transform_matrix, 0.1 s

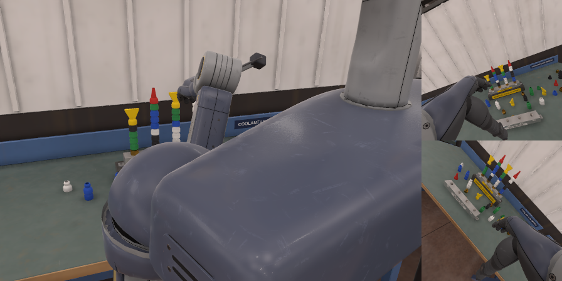R 408 -419 1106, 0 0 -100, 100 0 0, 96, tips 15 -12 123, 21 106 124, 4 106 125, -13 107 122, -28 104 102. L 517 -156 1263, 30 -36 -88, -93 10 -36, 96, tips 15 12 123, 21 -106 124, 4 -106 125, -13 -107 122, -28 -104 102. Base. Camera -157 357 1555, 72 -56 -40, -61 -79 2
right matrix: 0.000 1.000 -0.003 0.408 1.000 0.000 0.003 -0.419 0.003 -0.003 -1.000 1.106; gripper: 0.096; thumb: 0.015 -0.012 0.123; index: 0.021 0.106 0.124; middle: 0.004 0.106 0.125; ring: -0.013 0.107 0.122; little: -0.028 0.104 0.102
left matrix: -0.220 -0.929 0.298 0.517 -0.926 0.102 -0.364 -0.156 0.307 -0.355 -0.883 1.263; gripper: 0.096; thumb: 0.015 0.012 0.123; index: 0.021 -0.106 0.124; middle: 0.004 -0.106 0.125; ring: -0.013 -0.107 0.122; little: -0.028 -0.104 0.102
base: 0.000 0.000 0.000

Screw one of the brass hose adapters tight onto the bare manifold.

right matrix: -0.001 1.000 -0.002 0.408 1.000 0.001 0.002 -0.419 0.002 -0.002 -1.000 1.106
left matrix: -0.228 -0.937 0.266 0.510 -0.931 0.129 -0.343 -0.159 0.287 -0.326 -0.901 1.251
